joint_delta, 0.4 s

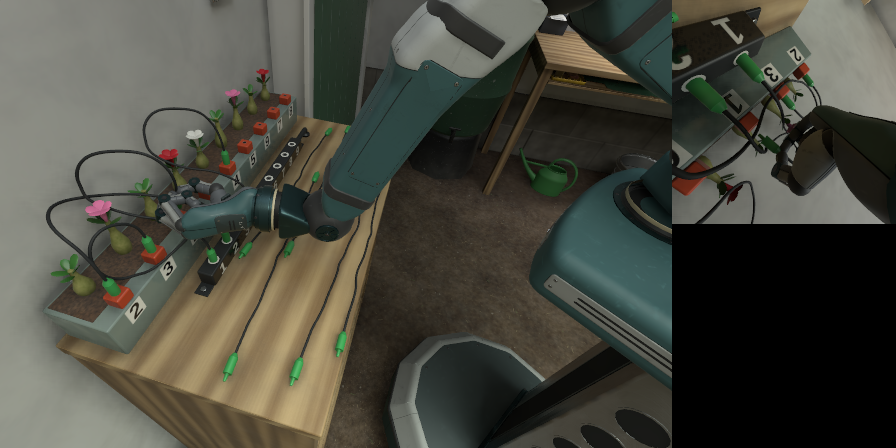R joints -49 54 103 -70 -93, 546 510 997, 97 21 8, -21 98 -1, 0, tips 17 38 107, 19 51 108, 7 45 63. Torso joints 657. Base. Camera 112 580 1335, 50 -47 -72, -64 -77 6

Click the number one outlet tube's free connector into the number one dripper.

R499518493458489500t501508496i501493496m500499501 B500500500
